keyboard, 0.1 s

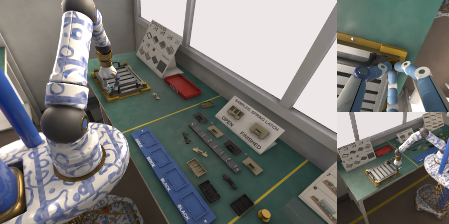R -287 611 875, 0 100 1, -95 0 -30, 7, tips 0 -11 147, 10 6 147, -10 5 146. Base. Camera 677, 4 66 75, 100 -6 0

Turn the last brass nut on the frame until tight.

> f1 e10
